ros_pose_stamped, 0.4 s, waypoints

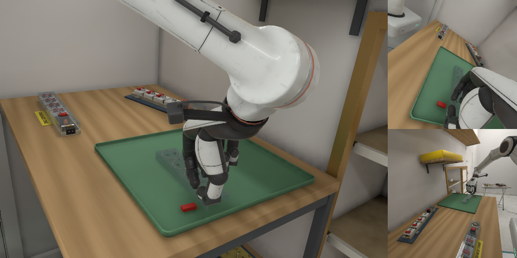R 499 -359 35, 0 1 -100, 23 97 1, 3, tips 24 49 155, 26 84 156, 9 62 106, -14 57 93, -30 55 85. Camera 207 -762 365, 51 77 -38, 85 -53 8
pose: {position: {x: 0.4990, y: -0.3591, z: 0.0347}, orientation: {x: 0.114, y: 0.993, z: 0.003, w: 0.001}}
gripper: {position: 0.0025}
thumb: {thumb_x: 0.0241, thumb_y: 0.0492, thumb_z: 0.1547}
index: {index_x: 0.0256, index_y: 0.0841, index_z: 0.1563}
middle: {middle_x: 0.0091, middle_y: 0.0620, middle_z: 0.1057}
ring: {ring_x: -0.0142, ring_y: 0.0572, ring_z: 0.0934}
little: {little_x: -0.0300, little_y: 0.0551, little_z: 0.0845}

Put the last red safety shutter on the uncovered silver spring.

pose: {position: {x: 0.4939, y: -0.3579, z: 0.0304}, orientation: {x: 0.114, y: 0.993, z: 0.003, w: 0.001}}
thumb: {thumb_x: 0.0242, thumb_y: 0.0493, thumb_z: 0.1547}
index: {index_x: 0.0254, index_y: 0.0840, index_z: 0.1563}
middle: {middle_x: 0.0088, middle_y: 0.0619, middle_z: 0.1058}
ring: {ring_x: -0.0144, ring_y: 0.0575, ring_z: 0.0931}
little: {little_x: -0.0296, little_y: 0.0551, little_z: 0.0845}
